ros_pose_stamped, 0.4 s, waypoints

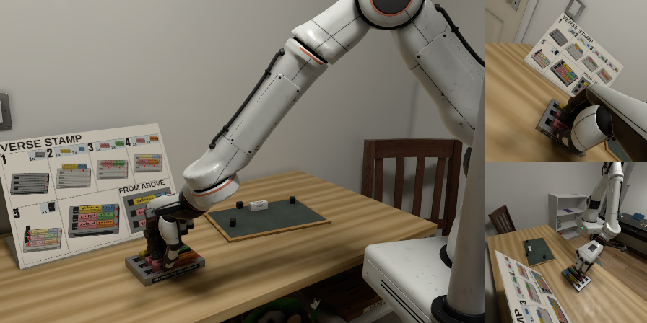R 387 550 46, 16 4 -99, 92 35 16, 13, tips 21 50 176, 34 83 178, 8 84 178, -14 61 80, -31 59 73. Camera -533 620 548, 92 -24 -29, -25 -97 2
pose: {position: {x: 0.3873, y: 0.5497, z: 0.0459}, orientation: {x: 0.568, y: 0.819, z: 0.061, w: 0.056}}
gripper: {position: 0.0130}
thumb: {thumb_x: 0.0215, thumb_y: 0.0496, thumb_z: 0.1764}
index: {index_x: 0.0343, index_y: 0.0835, index_z: 0.1782}
middle: {middle_x: 0.0084, middle_y: 0.0844, middle_z: 0.1775}
ring: {ring_x: -0.0141, ring_y: 0.0605, ring_z: 0.0795}
little: {little_x: -0.0310, little_y: 0.0591, little_z: 0.0726}

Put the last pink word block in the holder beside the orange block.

pose: {position: {x: 0.3875, y: 0.5490, z: 0.0457}, orientation: {x: 0.568, y: 0.819, z: 0.060, w: 0.057}}
gripper: {position: 0.0157}
thumb: {thumb_x: 0.0214, thumb_y: 0.0480, thumb_z: 0.1763}
index: {index_x: 0.0341, index_y: 0.0854, index_z: 0.1780}
middle: {middle_x: 0.0085, middle_y: 0.0854, middle_z: 0.1774}
ring: {ring_x: -0.0143, ring_y: 0.0603, ring_z: 0.0794}
little: {little_x: -0.0301, little_y: 0.0588, little_z: 0.0727}
